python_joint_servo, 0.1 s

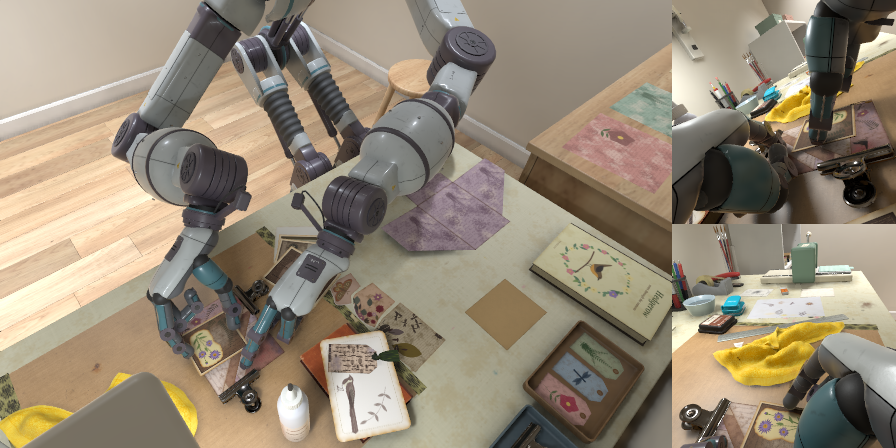R joints 28 46 26 117 11 -88 99, 626 -696 25, 58 -4 -81, -6 -100 1, 38, tips 22 18 153, 22 96 155, 8 55 79. L joints 109 -21 -92 55 62 -27 19, 686 -599 -16, 7 -36 -93, -37 86 -36, 0, tips 45 -96 117, 40 -136 150, 8 -50 80. Torso joints 271. Camera 988 -762 650, -49 45 -75, 65 76 3
right.servo_j([0.496, 0.796, 0.450, 2.036, 0.198, -1.529, 1.726])
right.gripper.move(0.038)
right.move_thumb(0.022, 0.018, 0.153)
right.move_index(0.022, 0.096, 0.155)
right.move_middle(0.008, 0.055, 0.079)
left.servo_j([1.908, -0.365, -1.598, 0.962, 1.091, -0.475, 0.327])
left.gripper.move(0.000)
left.move_thumb(0.045, -0.096, 0.117)
left.move_index(0.040, -0.136, 0.150)
left.move_middle(0.008, -0.050, 0.080)
torso.move(0.271)

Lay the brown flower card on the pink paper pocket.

right.servo_j([0.496, 0.797, 0.449, 2.035, 0.198, -1.528, 1.726])
right.gripper.move(0.023)
right.move_thumb(0.022, 0.021, 0.153)
right.move_index(0.022, 0.093, 0.154)
right.move_middle(0.008, 0.055, 0.082)
left.servo_j([1.910, -0.370, -1.601, 0.953, 1.102, -0.482, 0.316])
left.move_thumb(0.045, -0.095, 0.117)
left.move_index(0.039, -0.132, 0.151)
left.move_middle(0.008, -0.050, 0.081)
